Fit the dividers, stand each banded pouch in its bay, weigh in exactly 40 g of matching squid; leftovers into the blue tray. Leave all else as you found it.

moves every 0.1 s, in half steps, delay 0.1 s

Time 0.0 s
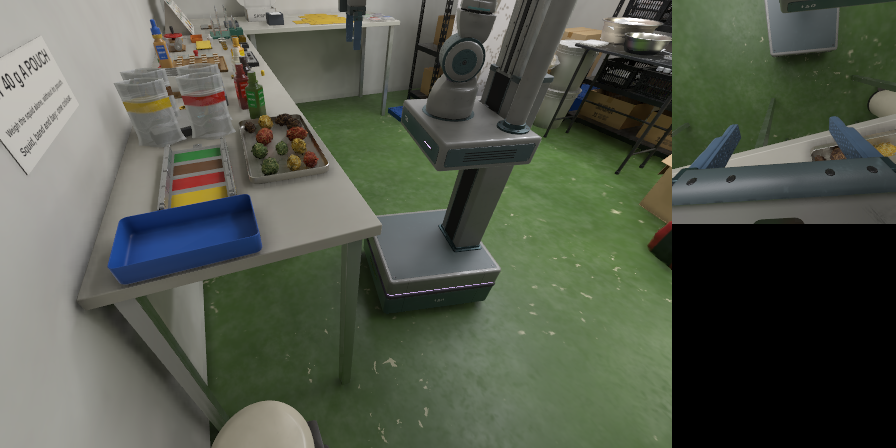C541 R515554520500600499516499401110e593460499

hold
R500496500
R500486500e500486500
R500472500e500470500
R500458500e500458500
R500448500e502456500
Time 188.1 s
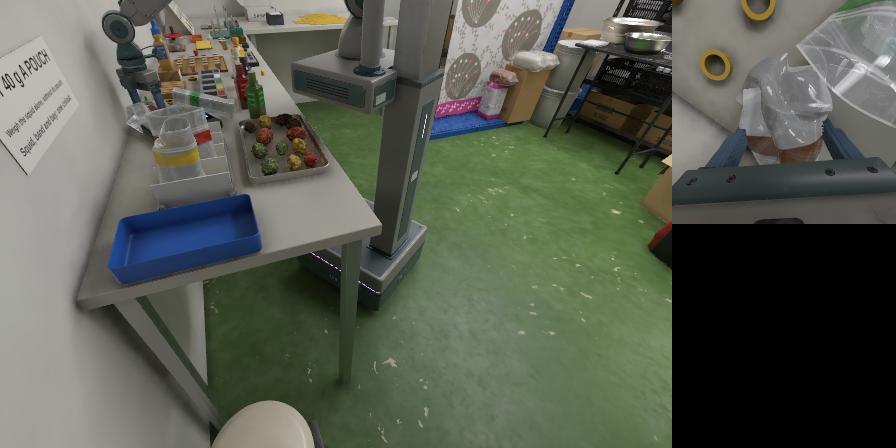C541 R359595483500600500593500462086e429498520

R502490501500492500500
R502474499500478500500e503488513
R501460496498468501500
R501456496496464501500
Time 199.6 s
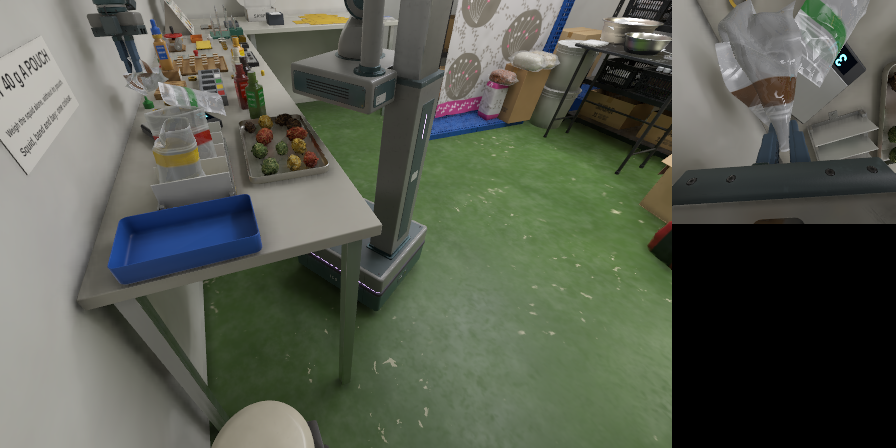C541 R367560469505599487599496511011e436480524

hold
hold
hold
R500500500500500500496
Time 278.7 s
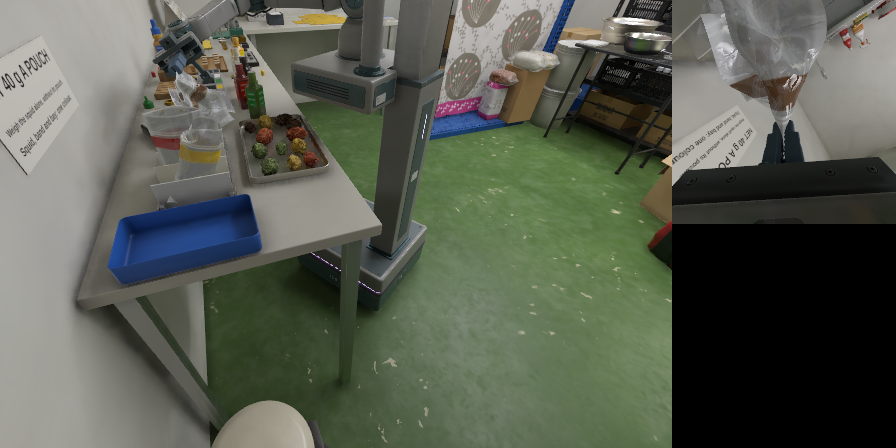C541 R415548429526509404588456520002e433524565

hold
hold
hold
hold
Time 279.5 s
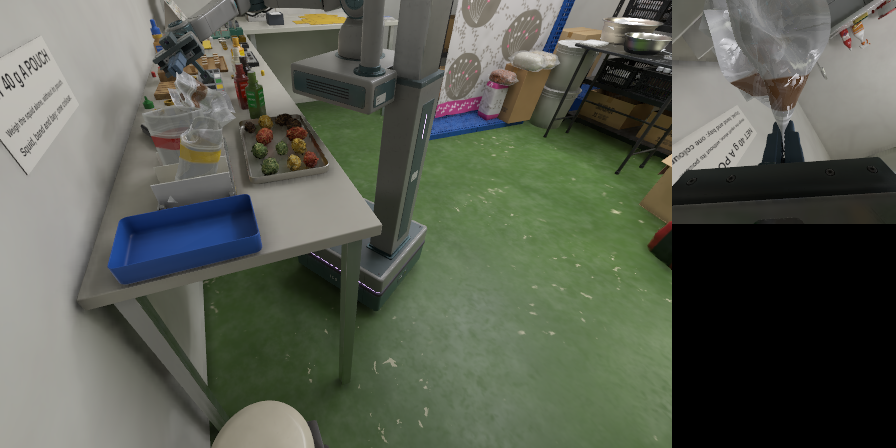C541 R415548429526509404588456520002e433524565

hold
hold
hold
hold
hold
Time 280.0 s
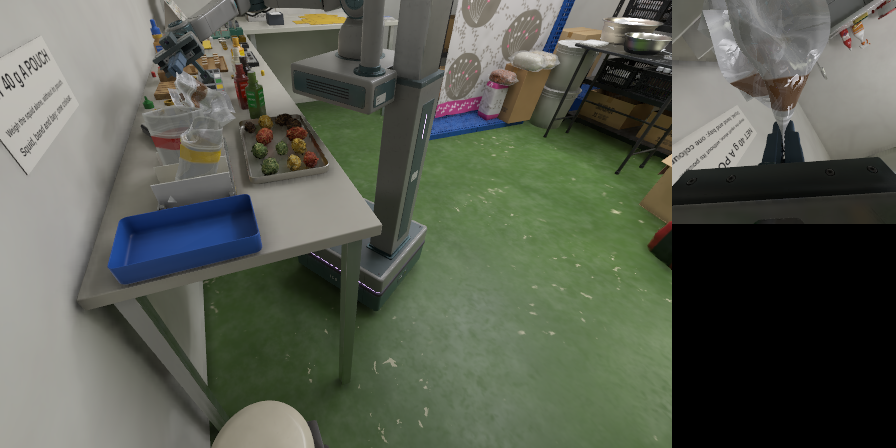C541 R415548429526509404588456520002e433524565

hold
hold
hold
hold
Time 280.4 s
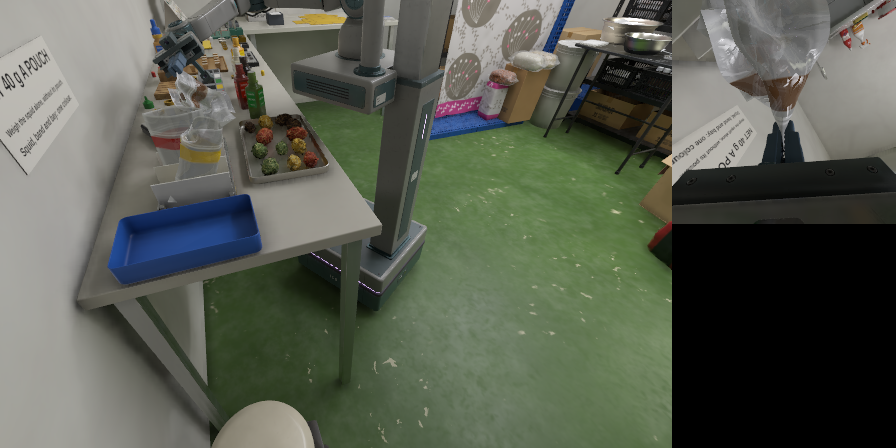C541 R415548429526509404588456520002e433524565

hold
hold
hold
hold
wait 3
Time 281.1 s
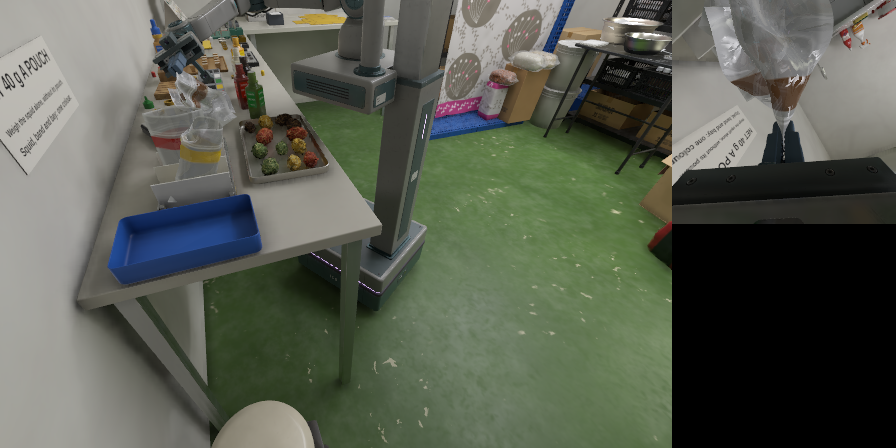C541 R415548429526509404588456520002e433524565

hold
hold
hold
hold
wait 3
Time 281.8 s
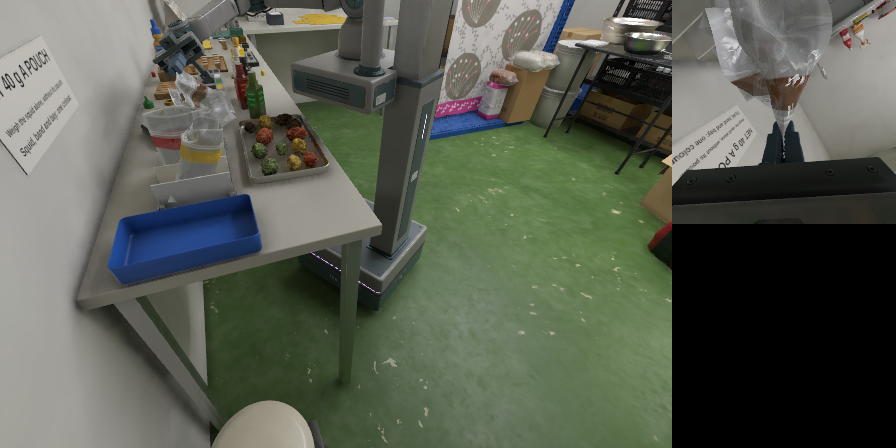C541 R415548429526509404588456520002e433524565

hold
hold
hold
hold
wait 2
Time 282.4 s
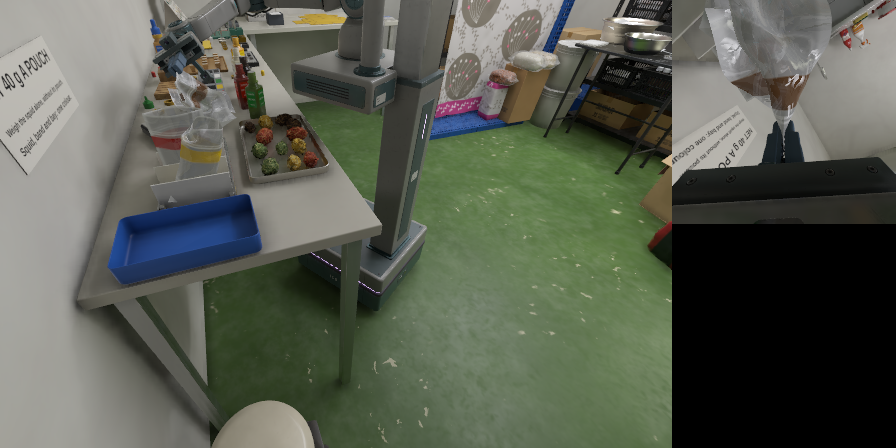C541 R415548429526509404588456520002e433524565

hold
hold
hold
hold
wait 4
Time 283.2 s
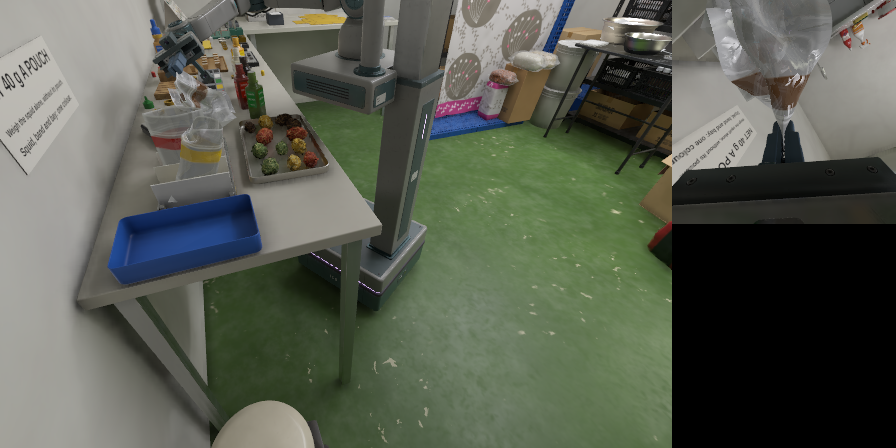C541 R415548429526509404588456520002e433524565

hold
hold
hold
hold
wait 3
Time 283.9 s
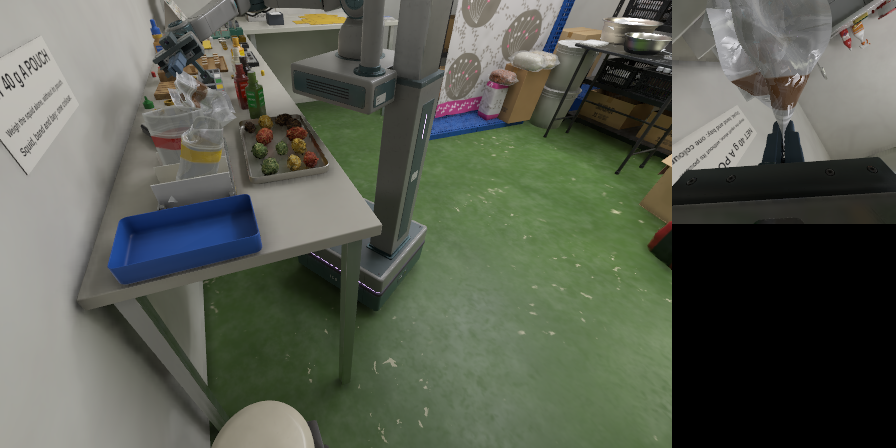C541 R415548429526509404588456520002e433524565

hold
hold
hold
hold
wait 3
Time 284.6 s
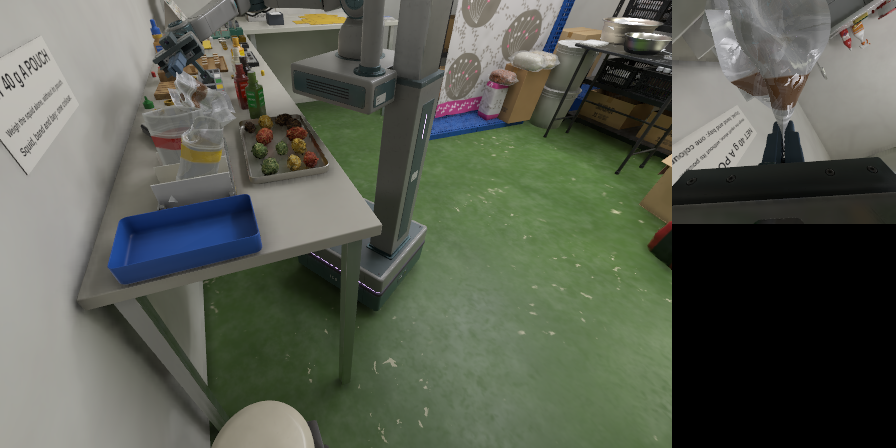C541 R415548429526509404588456520002e433524565

hold
hold
hold
hold
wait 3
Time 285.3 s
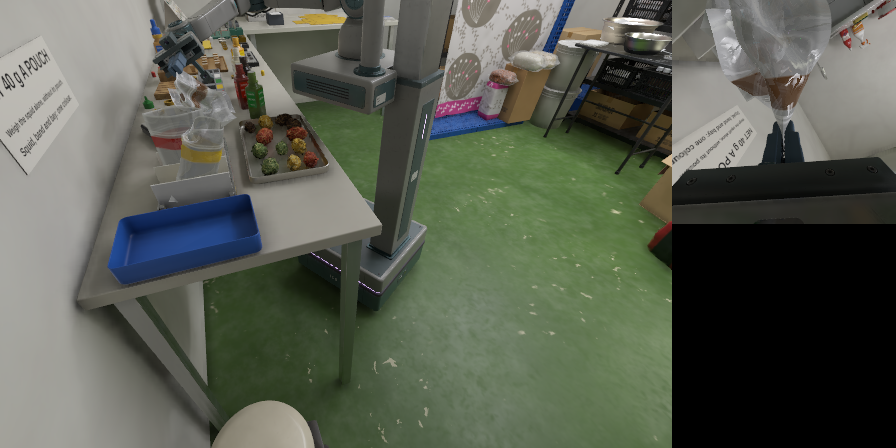C541 R415548429526509404588456520002e433524565

hold
hold
hold
hold
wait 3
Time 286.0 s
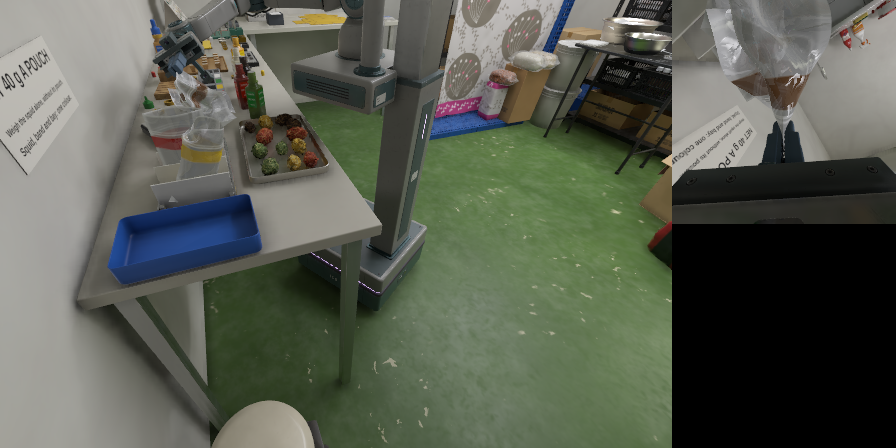C541 R415548429526509404588456520002e433524565

hold
hold
hold
hold
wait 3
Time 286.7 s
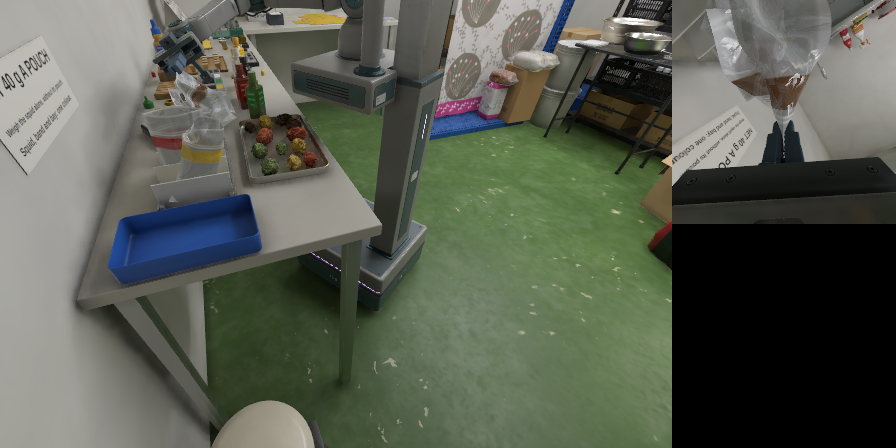C541 R415548429526509404588456520002e433524565

hold
hold
hold
hold
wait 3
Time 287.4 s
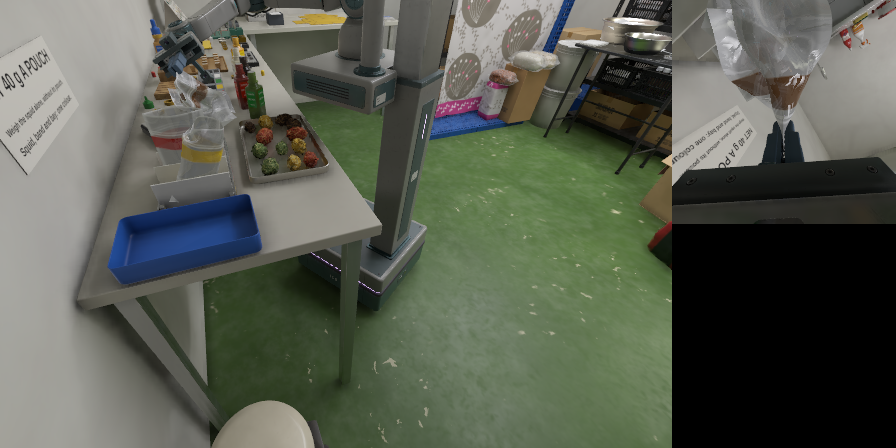C541 R415548429526509404588456520002e433524565

hold
hold
hold
hold
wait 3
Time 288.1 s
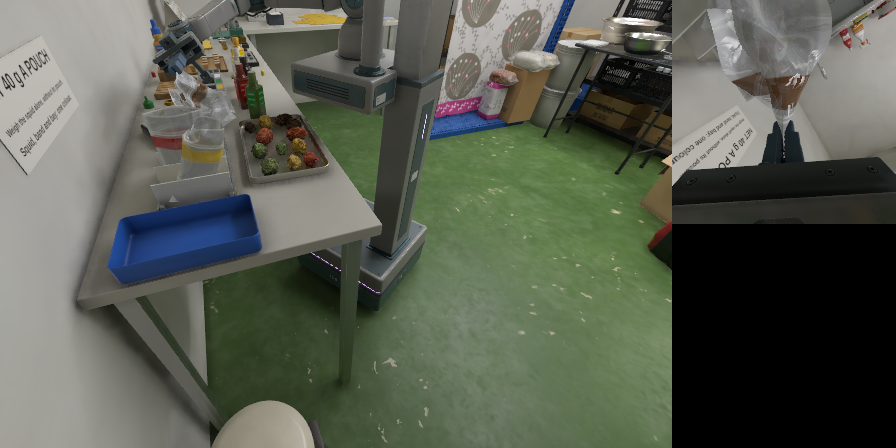C541 R415548429526509404588456520002e433524565

hold
hold
hold
hold
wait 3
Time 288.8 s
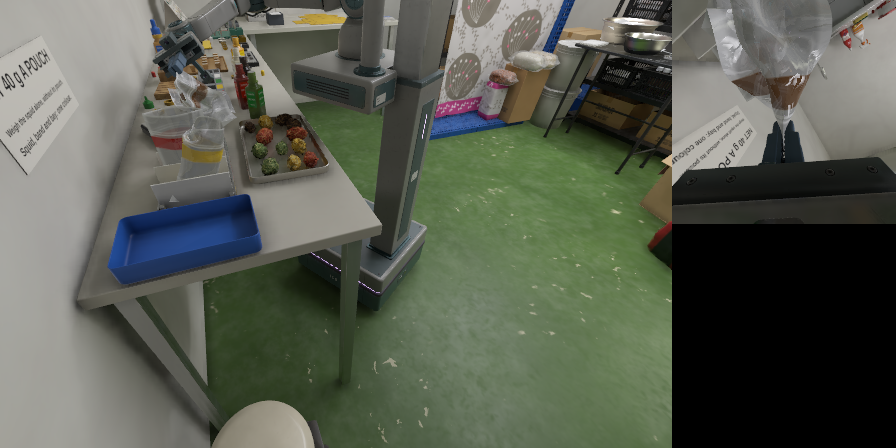C541 R415548429526509404588456520002e433524565

hold
hold
hold
hold
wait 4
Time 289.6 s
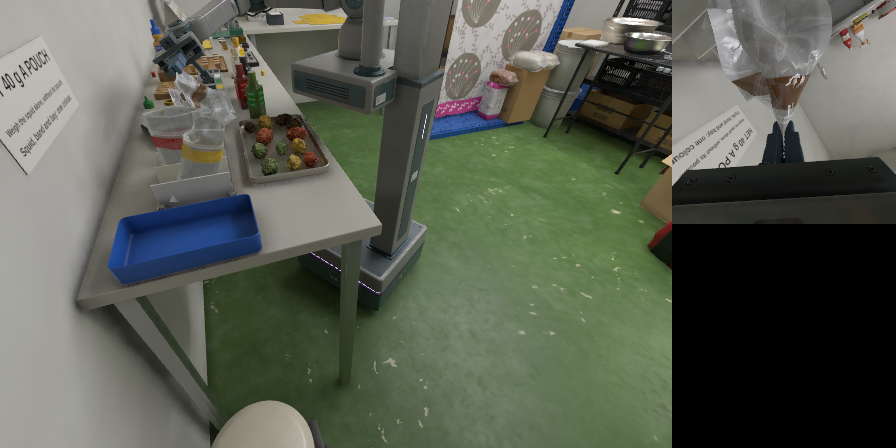C541 R415548429526509404588456520002e433524565

hold
hold
hold
hold
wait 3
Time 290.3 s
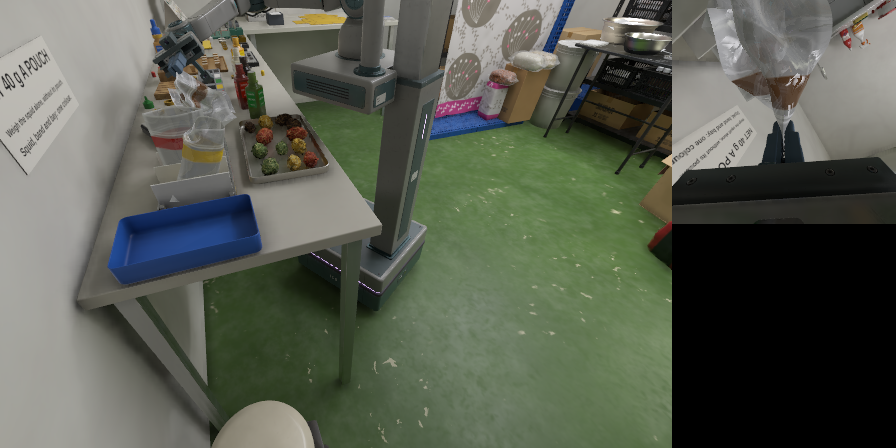C541 R415548429526509404588456520002e433524565

hold
hold
hold
hold
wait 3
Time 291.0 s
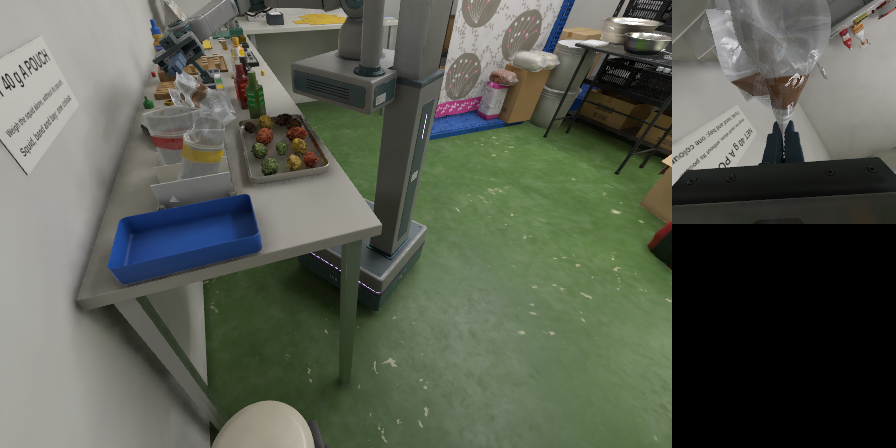C541 R415548429526509404588456520002e433524565

hold
hold
R493498494489508510500
R489498487481518518500
R488498484474524522500
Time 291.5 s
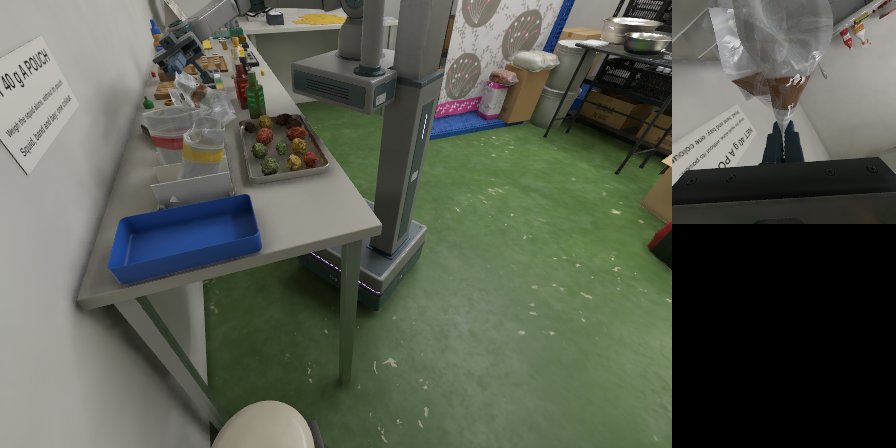C541 R414548428524507403589459519002e433526565

R488496484474526522500
R487496486474526522500
R489496487476522521500
R492498492484514512500
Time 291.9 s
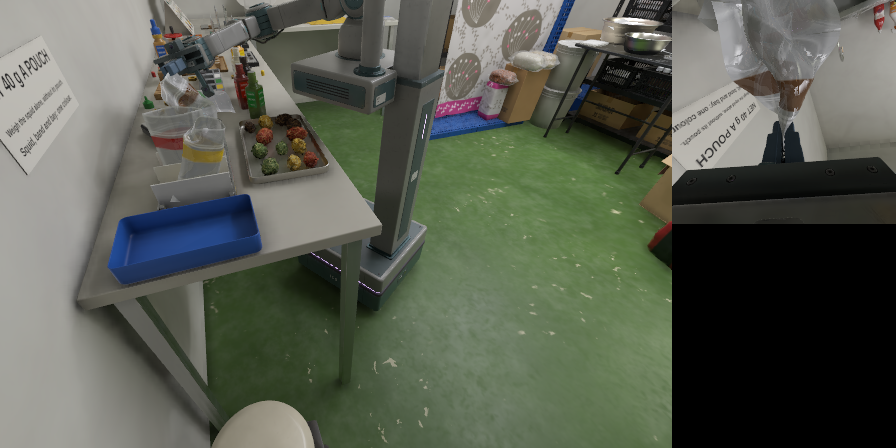C541 R412547425508492401597476509002e438547566

R497500497
hold
hold
hold
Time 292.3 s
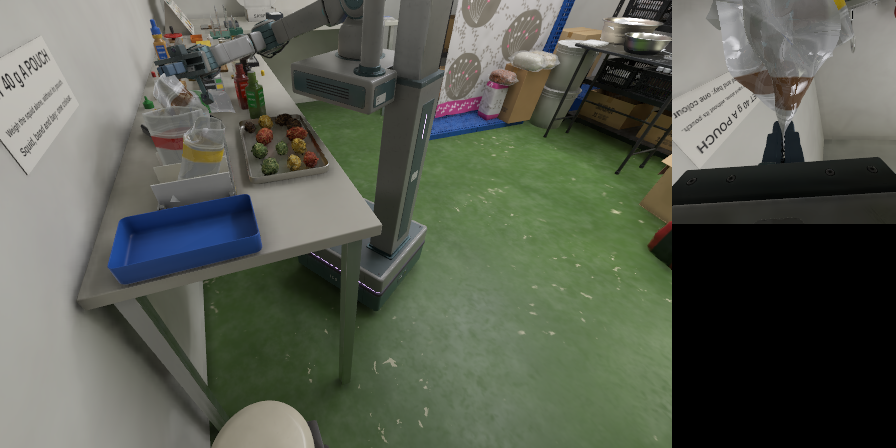C541 R411547424502485401598482505002e440556565

hold
hold
hold
hold
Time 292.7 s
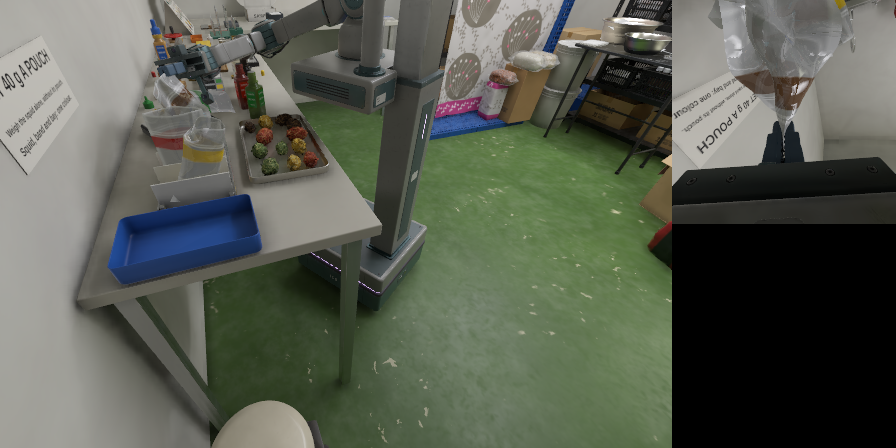C541 R411547424502485401598482505002e440556565

hold
hold
hold
hold
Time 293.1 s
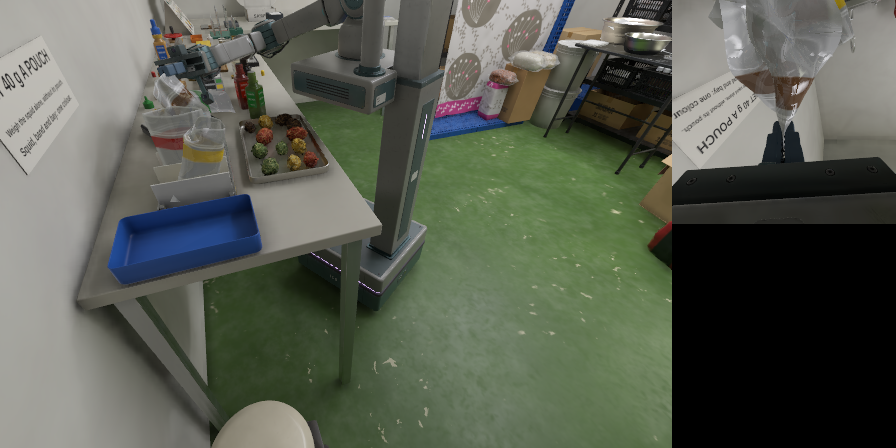C541 R411547424502485401598482505002e440556565

hold
hold
hold
hold
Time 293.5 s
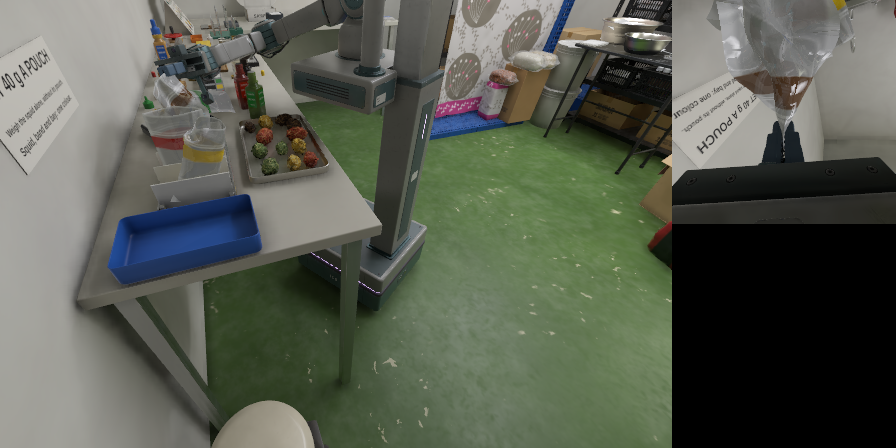C541 R411547424502485401598482505002e440556565

hold
hold
hold
hold
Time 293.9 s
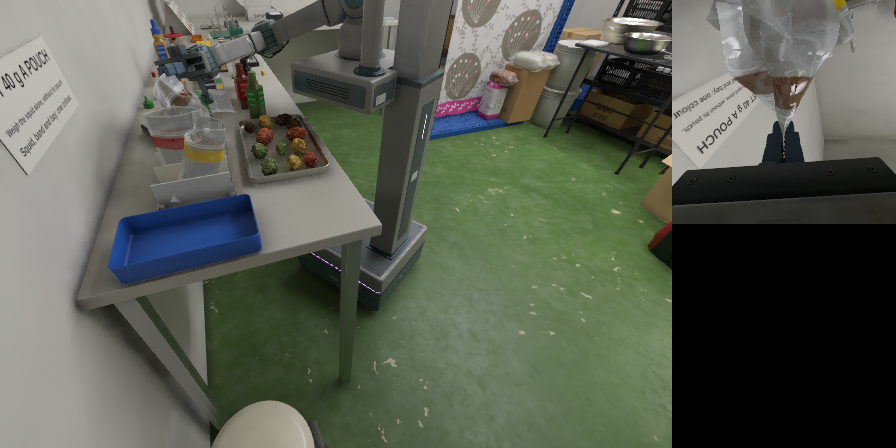C541 R411547424502485401598482505002e440556565

hold
hold
hold
hold
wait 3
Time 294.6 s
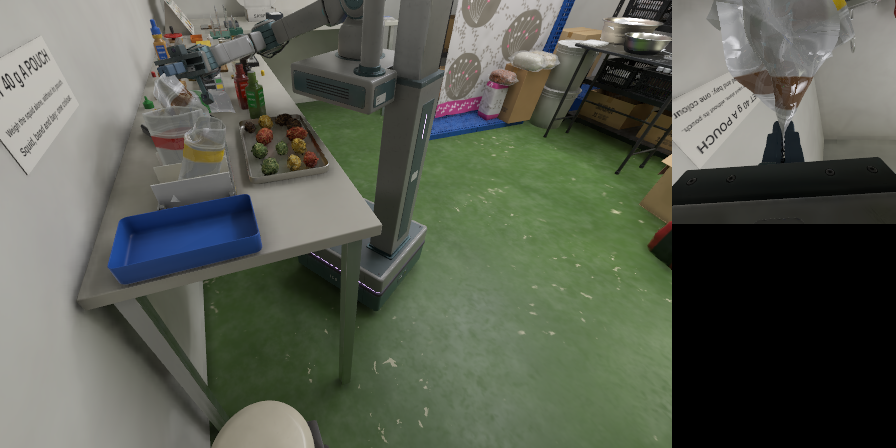C541 R411547424502485401598482505002e440556565

hold
hold
hold
hold
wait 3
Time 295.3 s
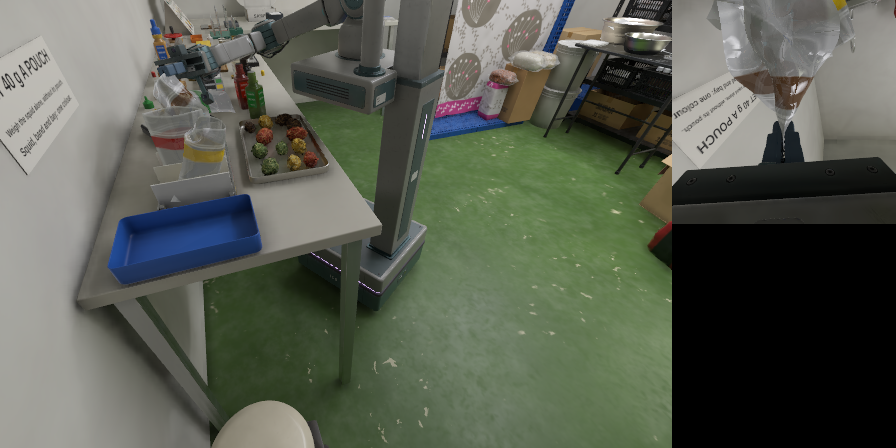C541 R411547424502485401598482505002e440556565

hold
hold
hold
hold
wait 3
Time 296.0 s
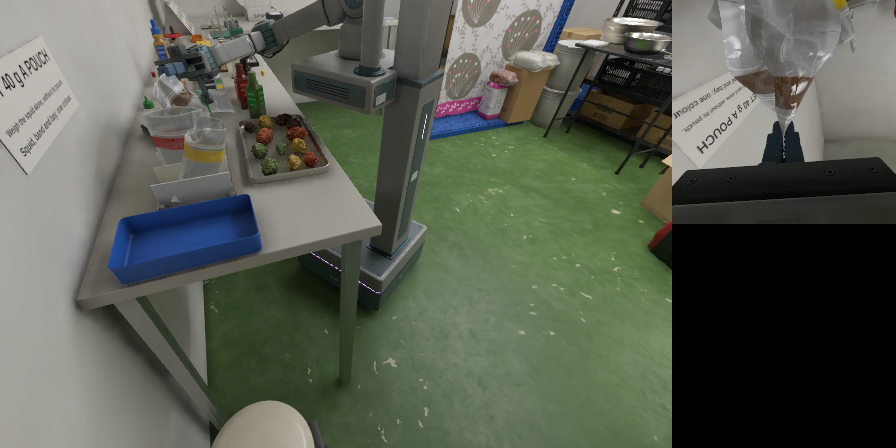C541 R411547424502485401598482505002e440556565

hold
hold
hold
hold
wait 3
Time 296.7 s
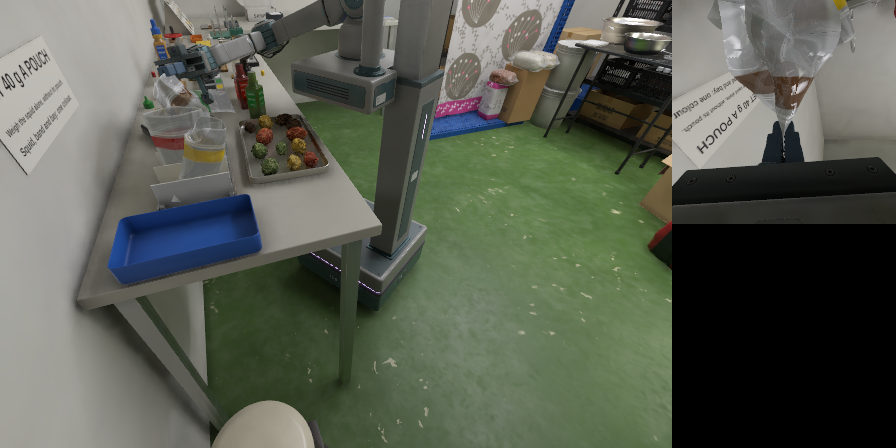C541 R411547424502485401598482505002e440556565

hold
hold
hold
hold
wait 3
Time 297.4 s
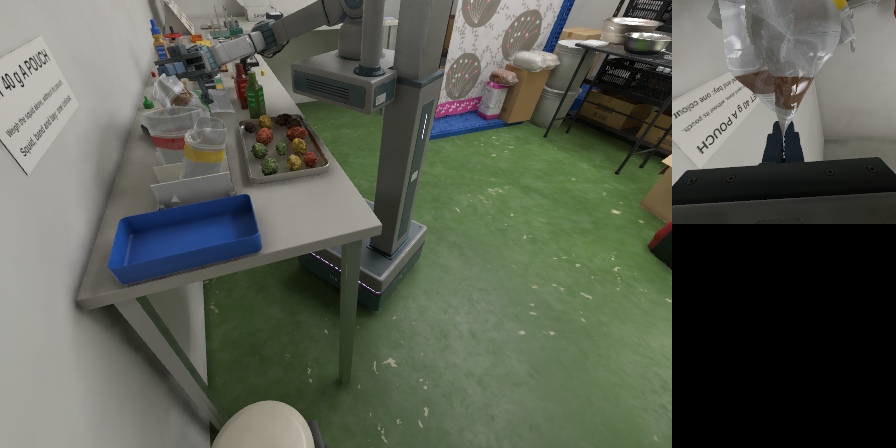C541 R411547424502485401598482505002e440556565

hold
hold
hold
hold
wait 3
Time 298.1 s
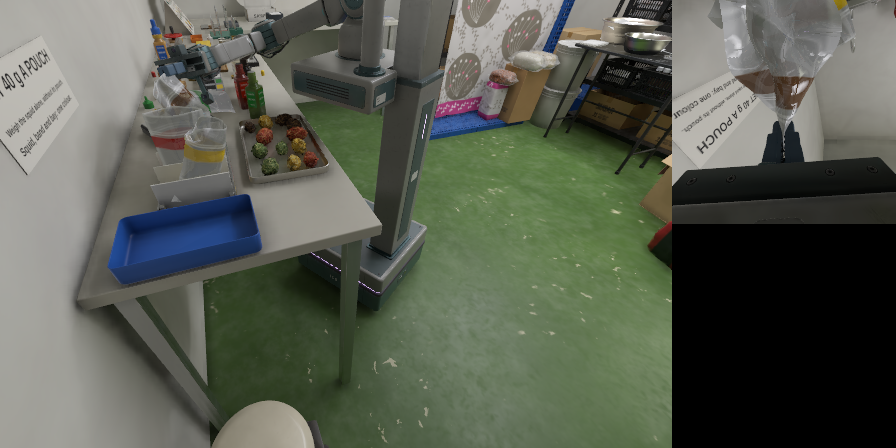C541 R411547424502485401598482505002e440556565

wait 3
R500498500e496486501
Re491472504
Re487462503
Re487460503
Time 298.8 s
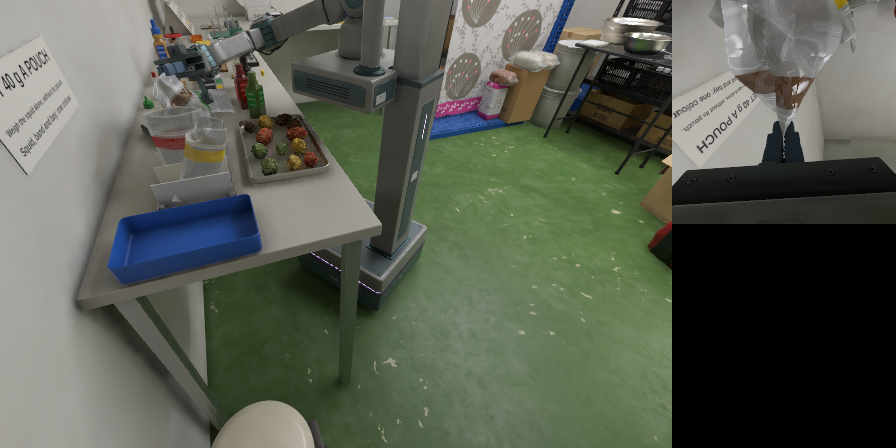C541 R411547424502485401598482505002e439553565

R500498500e486458498
Re486454498
R500498500498500501500e485450496
Re484446492
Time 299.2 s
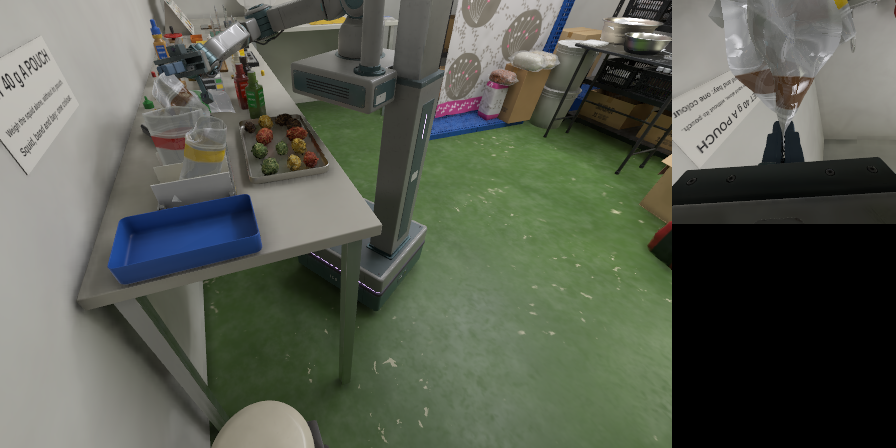C541 R411547424502486401598482505002e437545565

R500498500e485438494
Re485434488
Re484426481
R501498498
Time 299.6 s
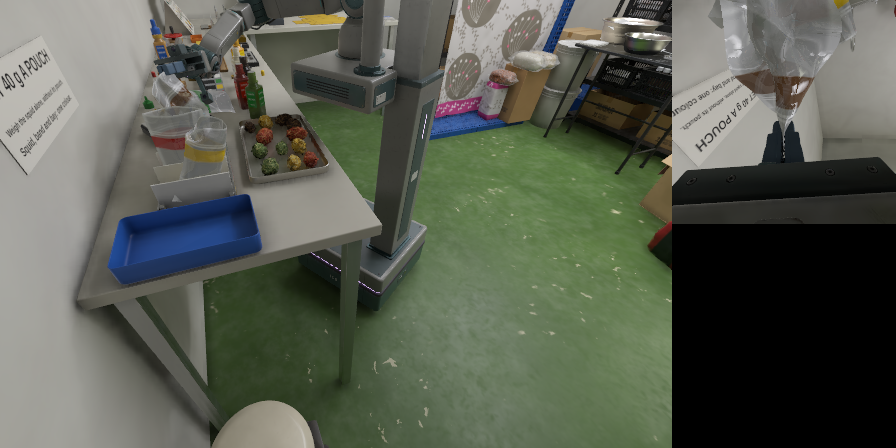C541 R411547424502485401598482505002e434533564

hold
Re485394453
R502498501e484348428
Re492360419
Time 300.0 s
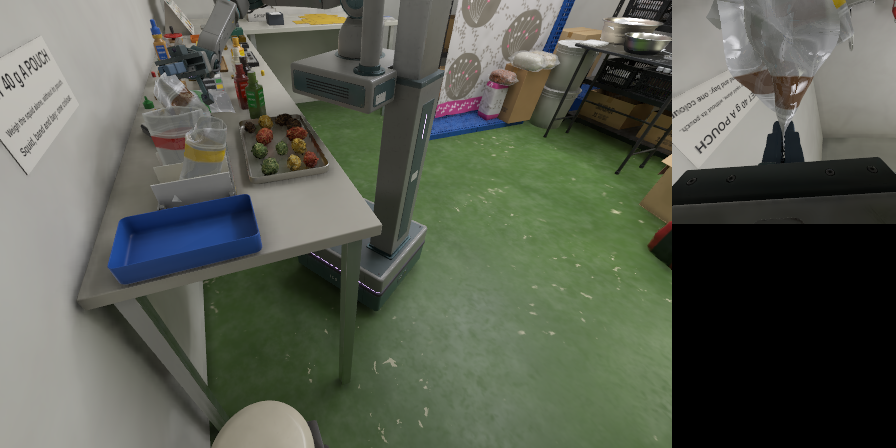C541 R411547424503485401598482505002e431520559

Re500418438
R499496502
hold
R500500500
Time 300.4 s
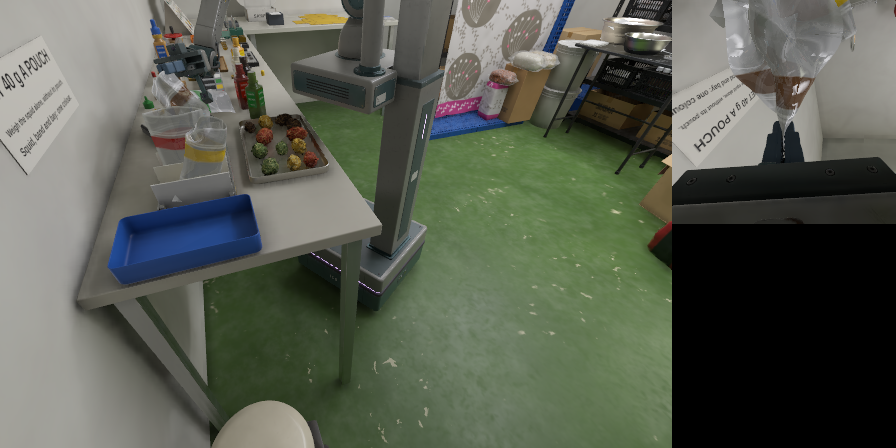C541 R411547424502485401598482505002e430500547

hold
hold
hold
hold
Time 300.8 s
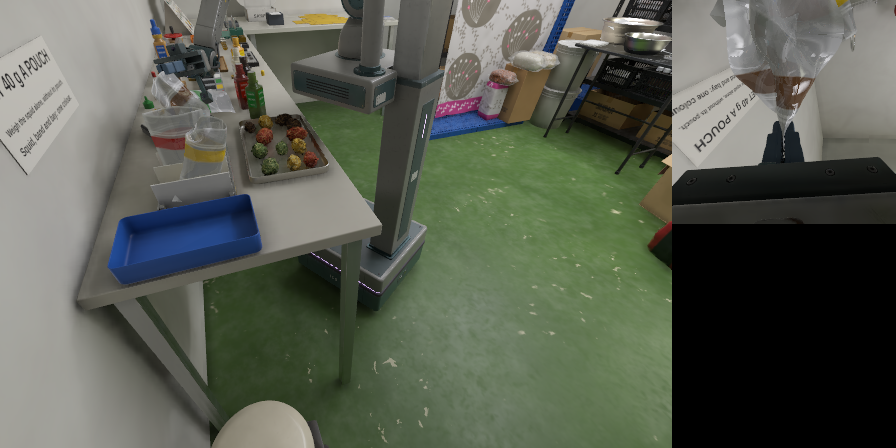C541 R411547424502485401598482505002e430500547

hold
hold
hold
hold
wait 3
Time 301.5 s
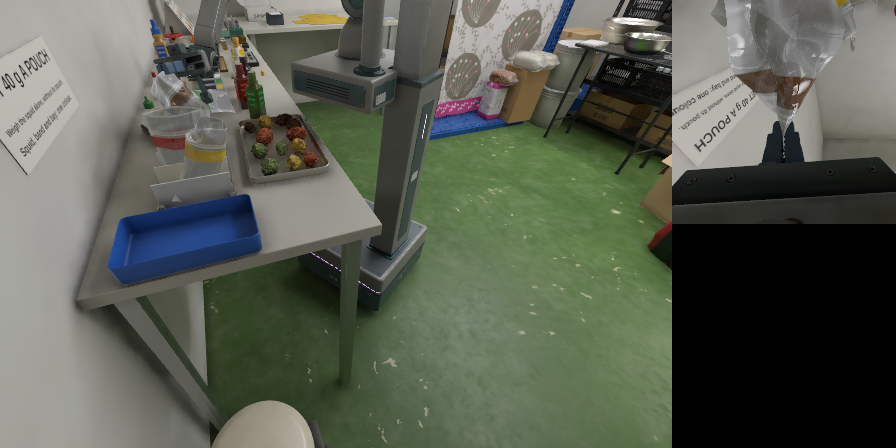C541 R411547424502485401598482505002e430500547

hold
hold
hold
hold
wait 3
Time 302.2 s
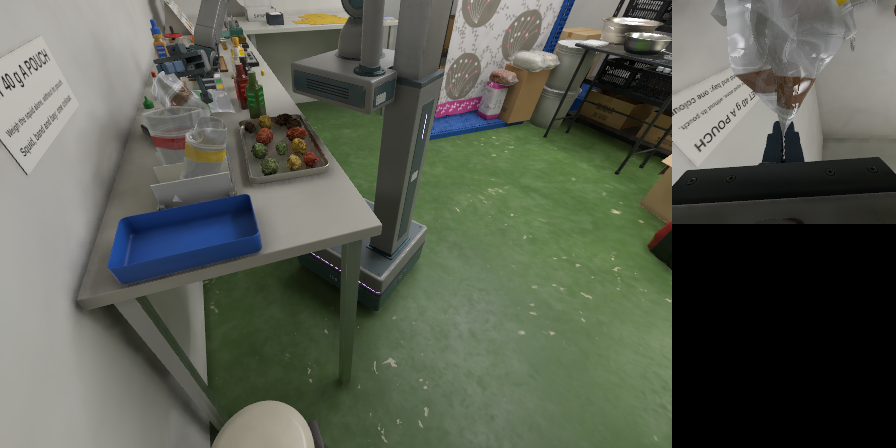C541 R411547424502485401598482505002e430500547

hold
hold
hold
hold
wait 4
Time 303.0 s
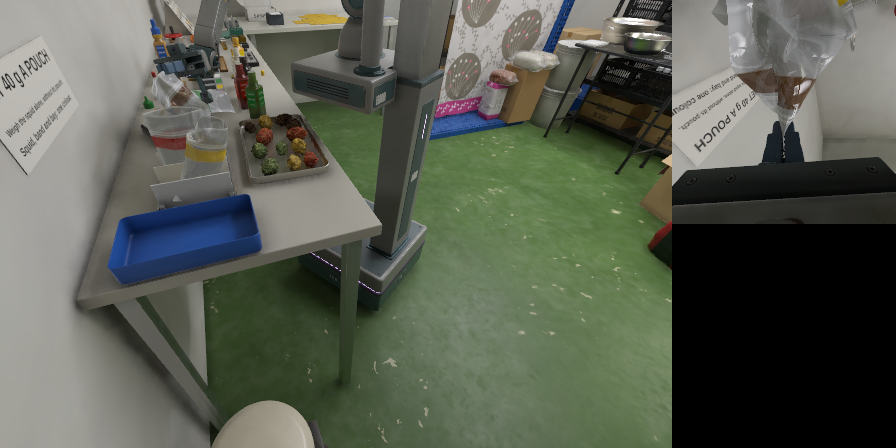C541 R411547424502485401598482505002e430500547

hold
hold
hold
hold
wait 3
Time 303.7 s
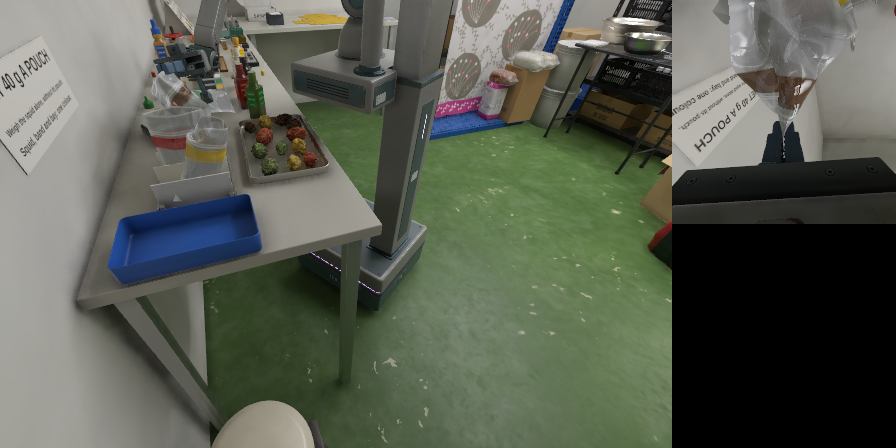C541 R411547424502485401598482505002e430500547

hold
hold
hold
hold
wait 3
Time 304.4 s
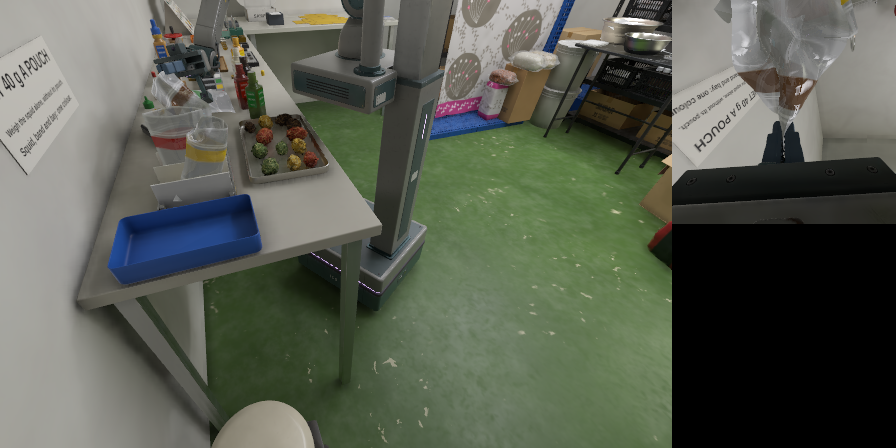C541 R411547424502485401598482505002e430500547

hold
hold
hold
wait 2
R498498499501488502500
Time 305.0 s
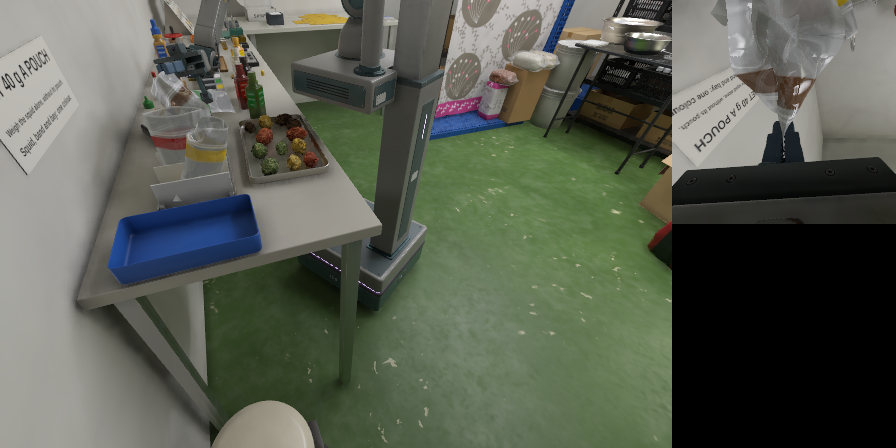C541 R411547424502485401598482505002e430500547

R498498499505476503500
R498500499507468504500
R499504502508470502500
R499520502504480501500
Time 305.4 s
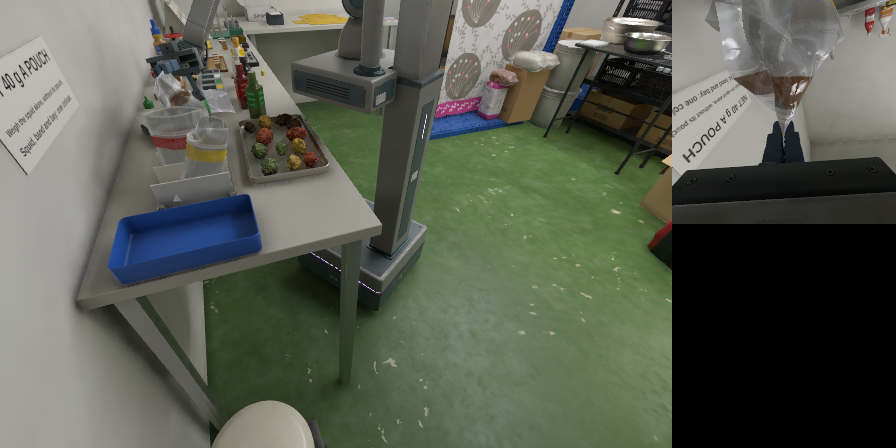C541 R410547424518488402597483520002e430497542

R499534502502492501500
R500528500500498500500
R498510499
hold
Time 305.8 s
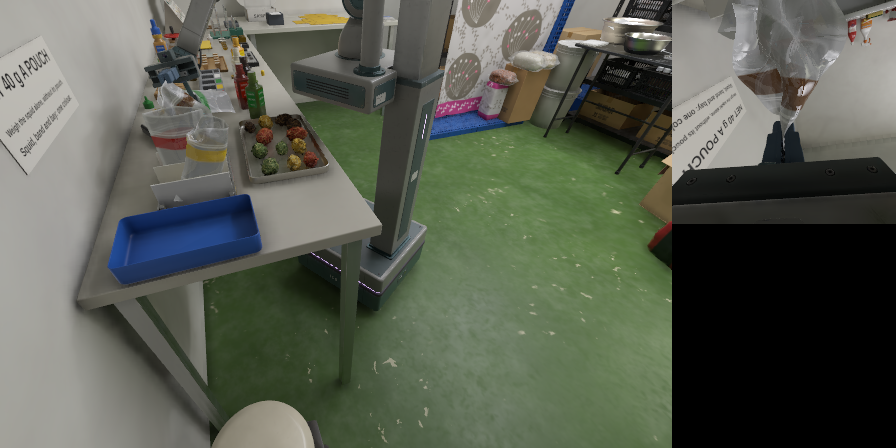C541 R410551424524490404595483526002e429500538

hold
hold
hold
hold
hold
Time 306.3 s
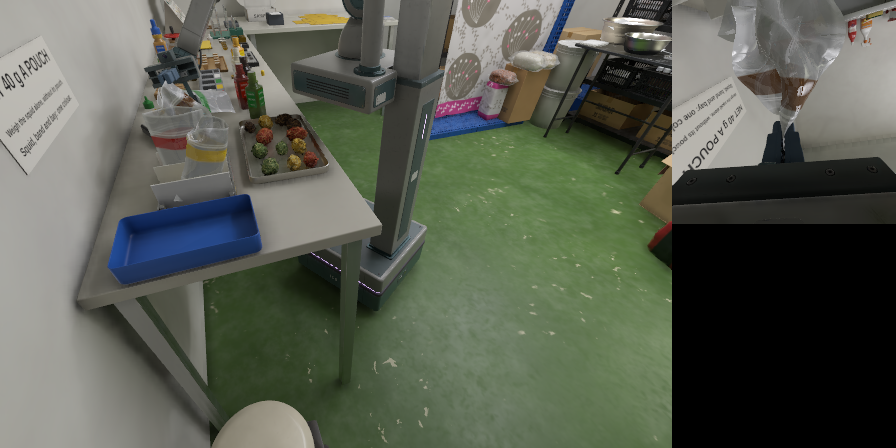C541 R410552424524490404595483526002e429500538

hold
hold
hold
hold
hold
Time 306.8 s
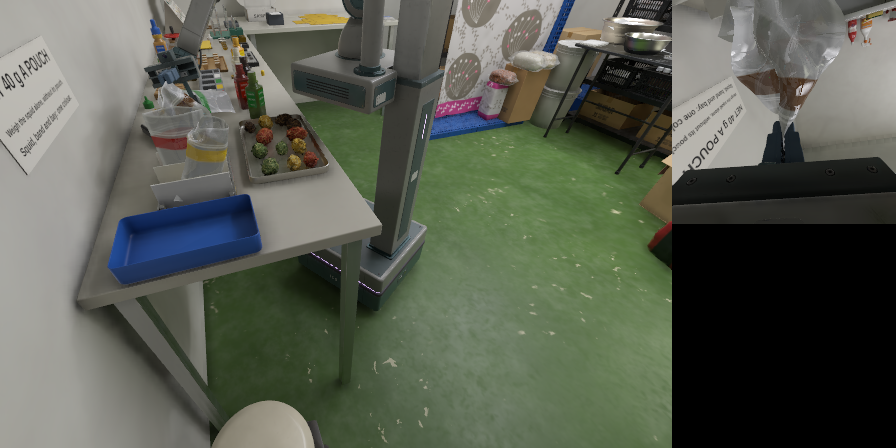C541 R410552424524490404595483526002e429500538

hold
hold
hold
hold
